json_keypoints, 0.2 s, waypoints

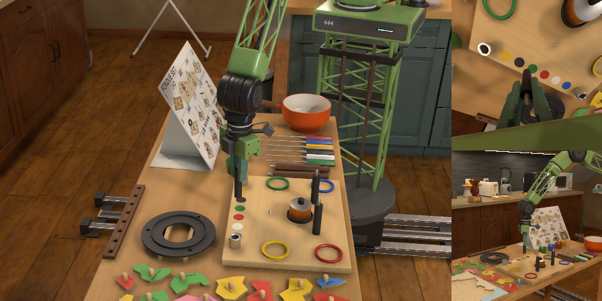R 1023 -24 104, 0 0 -100, 46 89 0, 18. Base. Camera 2158 504 885, -78 -39 -49, -45 89 0
{"arm": {"points": [1023.0, -24.2, 224.0, 1013.9, -41.3, 104.0, 1031.6, -7.3, 103.9]}, "base": [0.0, 0.0, 0.000]}

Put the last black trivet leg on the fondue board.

{"arm": {"points": [1023.9, 32.8, 227.0, 1019.3, 23.3, 107.0, 1028.0, 42.0, 106.9]}, "base": [0.0, -0.1, 0.000]}
